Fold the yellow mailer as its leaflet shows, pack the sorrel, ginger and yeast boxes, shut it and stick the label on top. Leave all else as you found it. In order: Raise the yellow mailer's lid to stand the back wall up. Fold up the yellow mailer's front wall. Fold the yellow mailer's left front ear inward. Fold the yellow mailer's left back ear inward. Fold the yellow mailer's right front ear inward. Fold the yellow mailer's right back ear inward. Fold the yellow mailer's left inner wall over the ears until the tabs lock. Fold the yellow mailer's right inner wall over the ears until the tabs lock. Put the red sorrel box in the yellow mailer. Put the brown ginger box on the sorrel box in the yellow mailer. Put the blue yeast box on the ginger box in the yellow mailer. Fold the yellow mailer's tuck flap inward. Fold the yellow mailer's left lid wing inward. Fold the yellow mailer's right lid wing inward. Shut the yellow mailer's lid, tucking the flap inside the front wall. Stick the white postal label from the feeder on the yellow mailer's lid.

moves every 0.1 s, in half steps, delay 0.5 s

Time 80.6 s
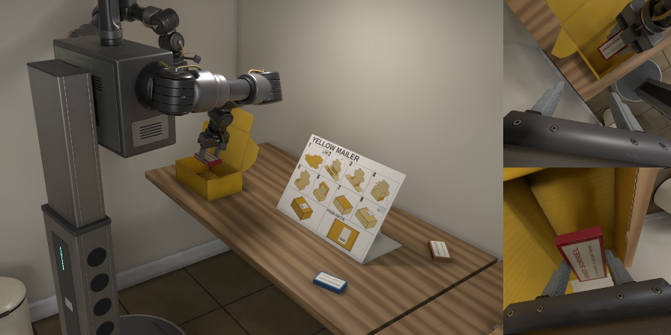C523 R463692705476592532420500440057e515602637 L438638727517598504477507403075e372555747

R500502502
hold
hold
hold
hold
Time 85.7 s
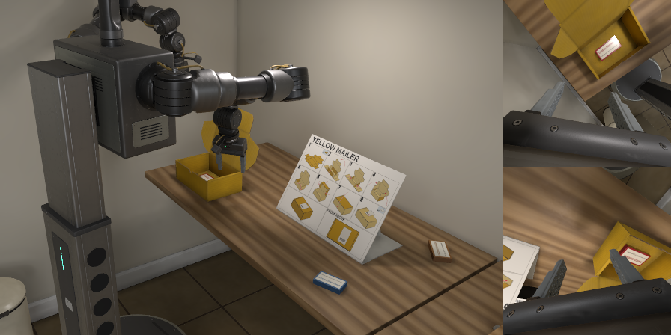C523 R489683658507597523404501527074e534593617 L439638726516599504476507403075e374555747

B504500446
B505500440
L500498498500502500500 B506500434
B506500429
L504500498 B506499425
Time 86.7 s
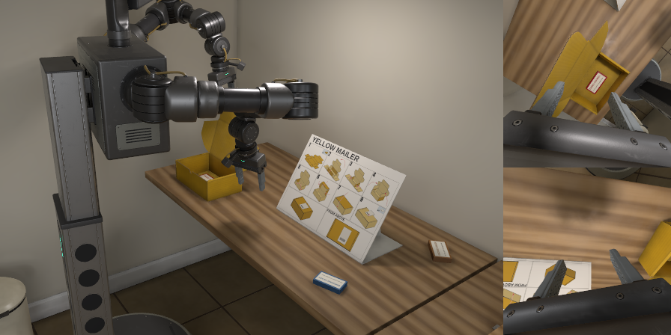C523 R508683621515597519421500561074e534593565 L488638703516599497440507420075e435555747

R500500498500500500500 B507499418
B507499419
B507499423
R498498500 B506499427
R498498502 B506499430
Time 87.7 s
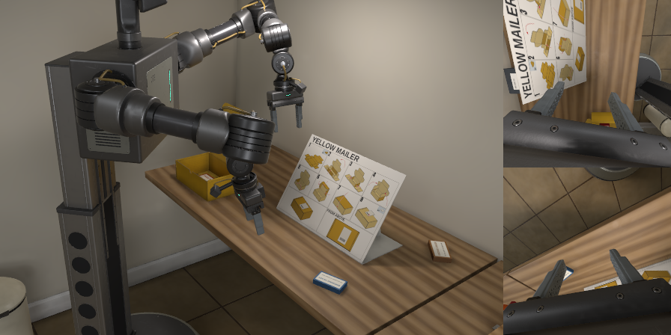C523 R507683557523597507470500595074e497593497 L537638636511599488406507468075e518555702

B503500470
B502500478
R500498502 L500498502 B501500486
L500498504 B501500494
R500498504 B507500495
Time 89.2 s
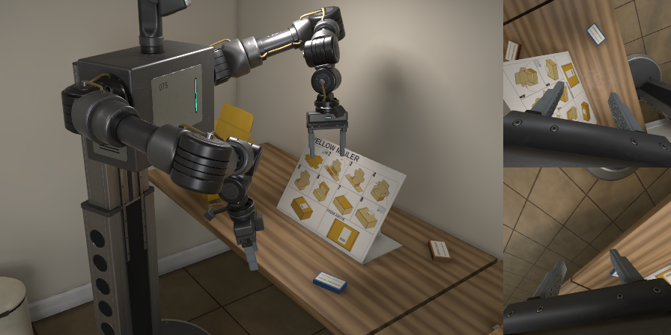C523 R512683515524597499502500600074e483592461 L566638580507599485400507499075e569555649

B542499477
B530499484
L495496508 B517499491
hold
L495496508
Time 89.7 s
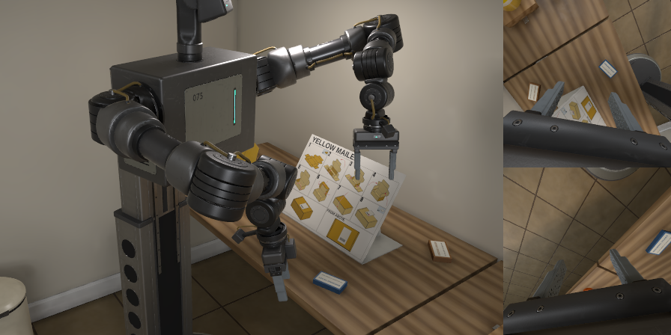C523 R528683487523597496515500599074e492592438 L590638544505599485401507512075e602555612

hold
hold
hold
R502502498
hold
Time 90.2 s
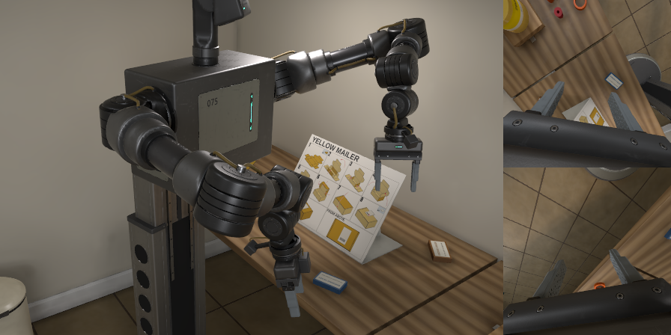C523 R532683480523597495518500598074e495592431 L595638536505599484401507515075e609555603

hold
hold
hold
L543528507e501504514 B500500500
L584556518502500502500e508524527
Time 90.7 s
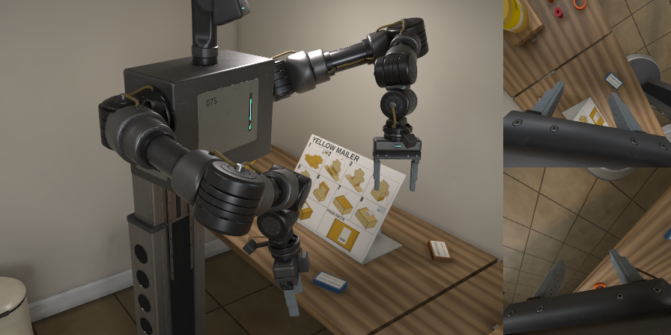C523 R532683480523597495518500598074e495592431 L595638535505599484401507515075e609555603

L607574532
L605576538502500502500
L600576546502500502500
L592576551502500502500
L587578558502500502500
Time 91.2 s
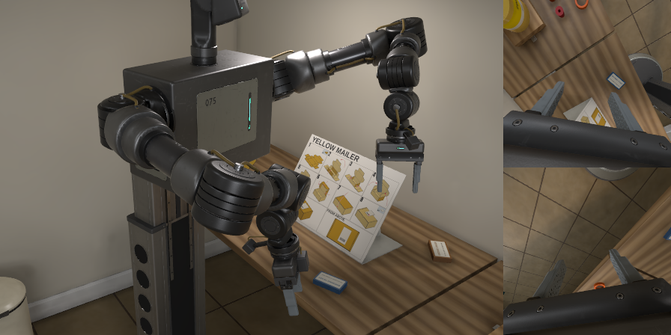C523 R531683480524597495518500598074e495592431 L602643537505599485401507515075e610557605

L585578564
L582578570502500502500
L576580576
L568578581502502502500
L563576585
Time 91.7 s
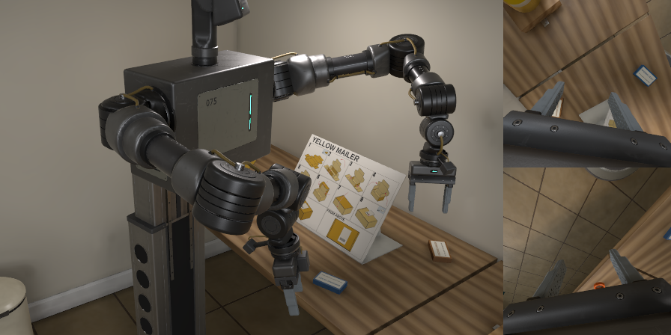C523 R532683480524597495518500598074e495592431 L627662549502599487401504515075e613571614

L557574588
L551574592502500502500e496560524
L544572599e494560527
L537568595e494550523
L523540562e497520512
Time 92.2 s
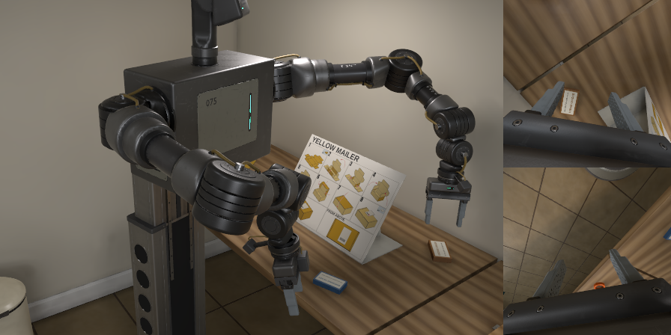C523 R532683480524597495518500598074e495592431 L646682568499599488401501516075e614583620

L506516524e502506502
Le502500500
hold
hold
L500500502
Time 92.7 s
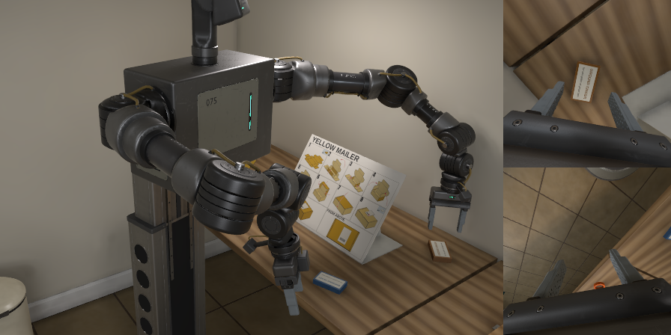C523 R532683480523597495518500598074e495592431 L657699591498599489401500516075e613595625

L500516500
L498546498
L498572496
L498580498500498502500
L500570496
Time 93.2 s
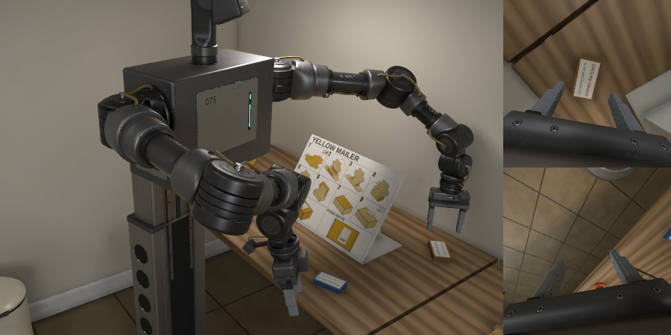C523 R532683480524597495518500598074e495592431 L657699591499599489401500516075e613595625

L500552498
L500530498
L498512498
hold
hold
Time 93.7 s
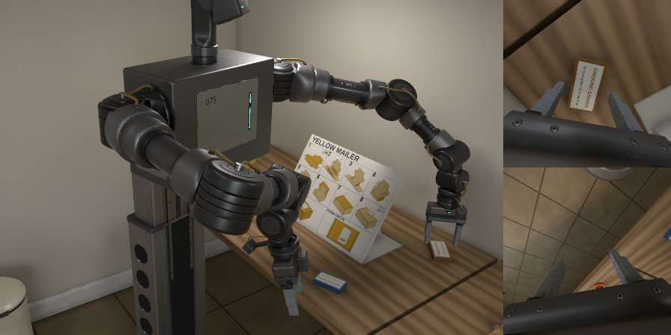C523 R532683480523597495518500598074e495592431 L656716590497599489401499516075e612606618

L500500500500500498476
hold
hold
hold
hold
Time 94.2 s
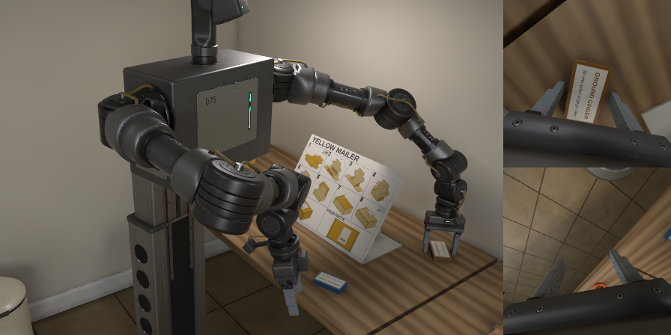C523 R532683480524597495518500598074e495592431 L656719590498599489401500515075e612609616

hold
hold
L500498502502500500496
hold
hold
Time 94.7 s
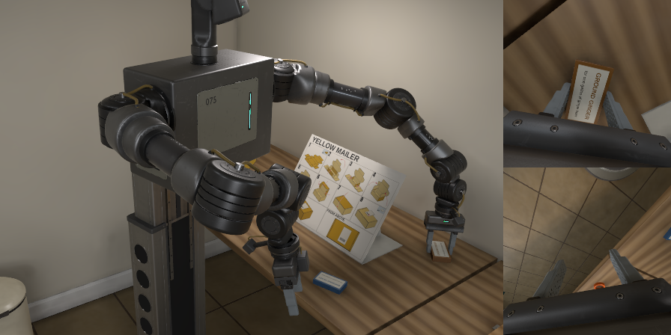C523 R532683480524597495518500598074e495592431 L656719590499599489401500516054e612609616

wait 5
L502500500
hold
hold
hold
L500470500
L498442498
L493430485498506500500
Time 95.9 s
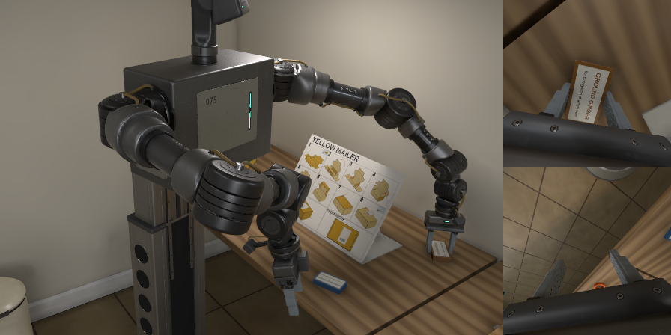C523 R532683480524597495518500598074e495592431 L656719590499599490401500515054e612609616

L479440463500512502500
L458456425500518502500
L442468392500520500500
L431474383500522500500
L428472393500524500500
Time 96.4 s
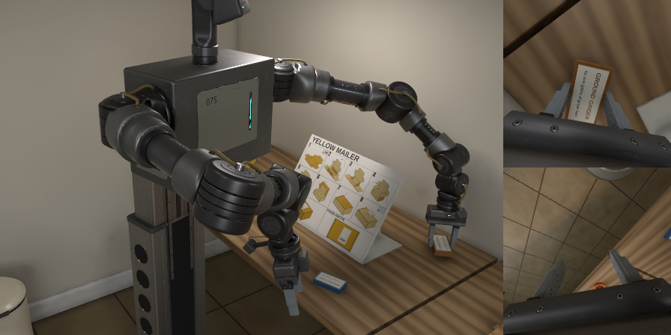C523 R532683480524597495518500598074e495592431 L656708588499599489402501518054e613602620

L427472405500524502500
L423470412500524502500
L419472412500524500500
L415472414500524500500e502482444
L412470421500524502500e500478442
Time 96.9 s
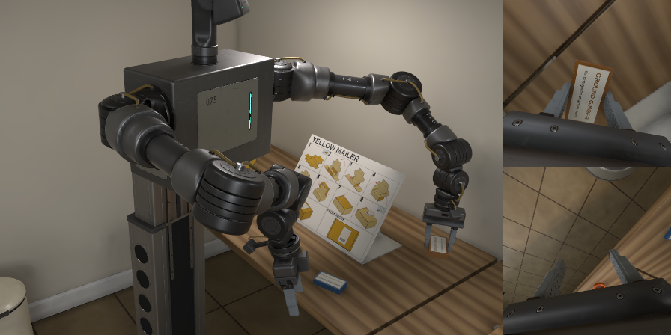C523 R532683480523597495518500598074e495592431 L642701565497599490406500535054e614596613

L408470427500524502500
L404470429500524500500
L402472431500524500500
L401472435500524500500
L397472440500524502500
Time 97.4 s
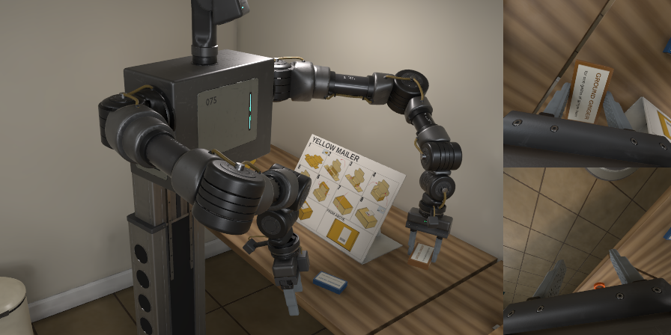C523 R532683480523597495518500598074e495592431 L621694543495599492416500554054e615591599

L394472446500524502500
L390472450500524502500
L390472456500524500500e474484424
L395474464500522500500e472482428
L432482479e480486453
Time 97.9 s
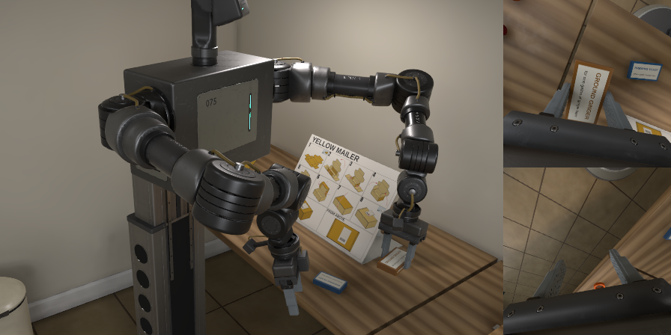C523 R532683480523597495518500598074e495592431 L596686526493600493429500570054e612588583

L471494492e493498483
Le500496498
hold
L502500502498502500500
hold
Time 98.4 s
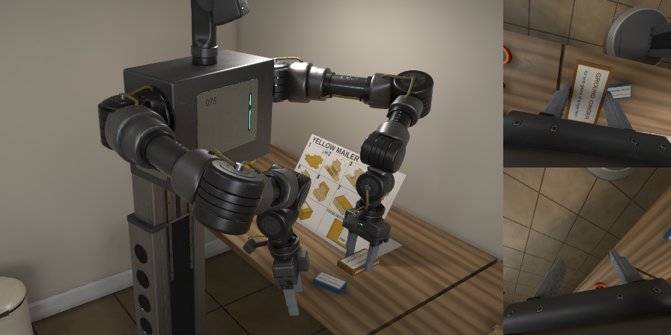C523 R532683480524597495518500598074e495592431 L570680515492600495443500582054e606584565

L500498500500500500500
B498500503
B490500512
B480500524
B469499537
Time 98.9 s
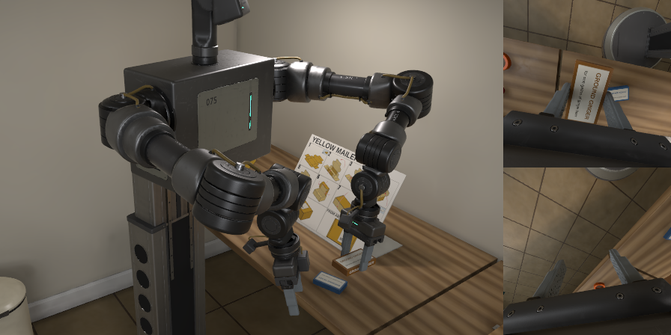C523 R532683480524597495518500598074e495592431 L570680515491599494444500583054e606584565

R497494508 L495496510 B460498549
B451498558
R498498504 B445497564
L498498500 B440496571
B438496574
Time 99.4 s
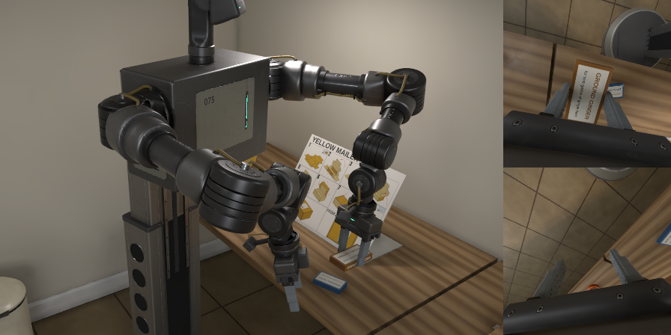C523 R531683492524597498510500600074e497592438 L567680530491599494437499577054e600584579

B436496575
R498498500 B437496575
B440496572
B445496566
B451497558
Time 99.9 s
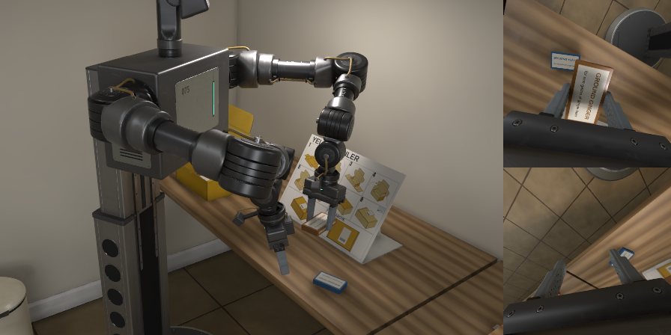C523 R524683525524597503486500599074e503592467 L549680571493599492420500561054e567584630

B458498548
R502502496 B467498538
L502500496 B477499527
B487499514
R504502496 L506502496 B497499506
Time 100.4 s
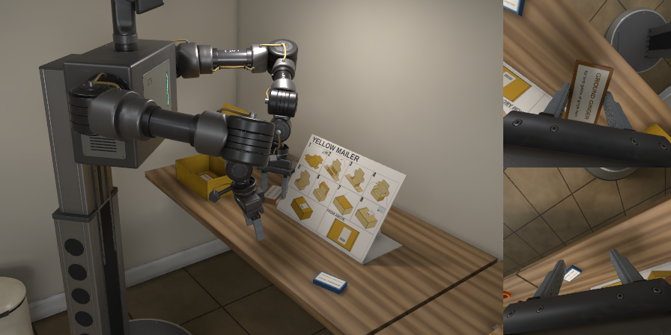C523 R506683560522597509461501592074e502592498 L518680610496599490407500538054e521584672

B501499510
B502499521
R500500504 B502499532
B503499542
L496498506 B503499550
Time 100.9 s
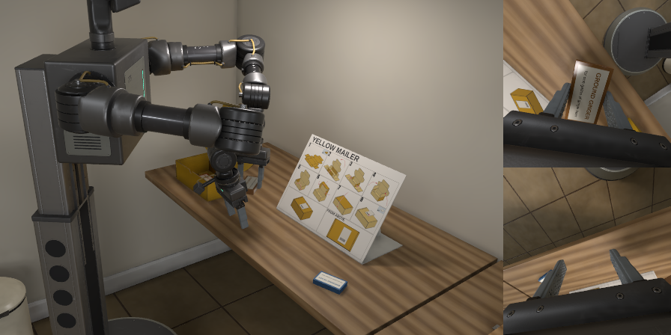C523 R497682569522597511453501588074e499592508 L505680621497599490404500530054e503584682

R500500502 B503499558
B504500563
B505500570
B505500575
B505500578
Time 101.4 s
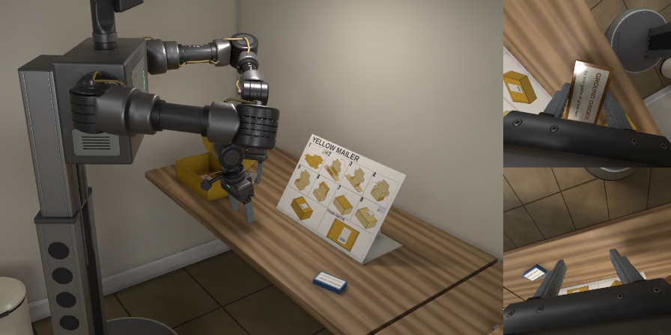C523 R501683583520597514443500582074e510592522 L502680635498599490402500517054e492584695

B505500581
R498500500 L498500500 B505500582
B505500580
B505500579
B505500576
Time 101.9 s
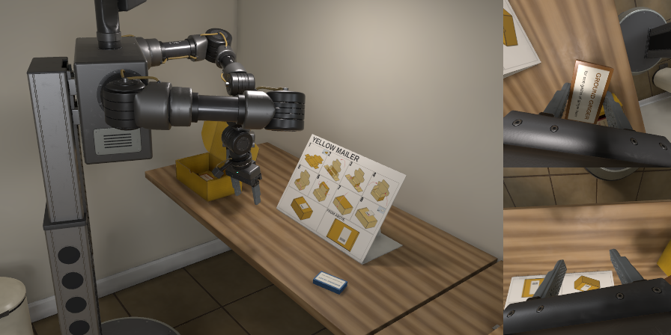C523 R503683612516597518423500564074e527592556 L491680663501599489400500491054e465584718

B505500571
B505499566
B504499558
B503499551
L502498498 B503499542
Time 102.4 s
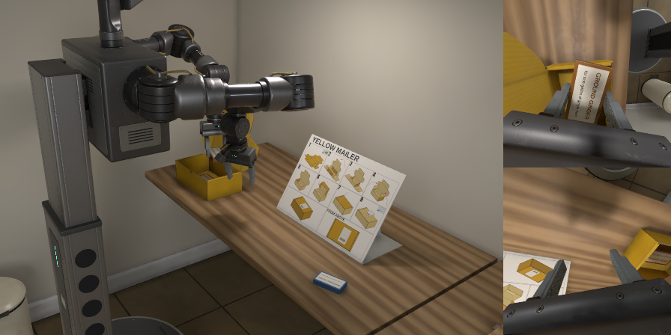C523 R495683644510597522408500539074e535592598 L469680689504599490407500462054e428584735

R502498498 B503499531
B502499522
R504500498 B501499512
L502500498
hold
